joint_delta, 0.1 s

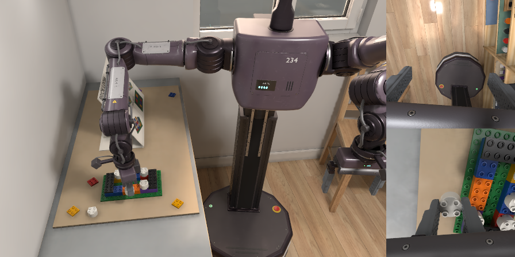R joints 71 92 -88 103 -72 -4 -13, 356 -484 892, 1 0 -100, -91 -41 -1, 30. L joints 132 25 -125 95 -73 35 154, 509 142 1113, 0 0 -100, 0 -100 0, 110. Torso joints 766. Base. Camera 1065 -226 1730, -78 -4 -62, -6 100 0

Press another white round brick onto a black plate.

R480564489547530500572470 L499499499498500500499500 B500500500
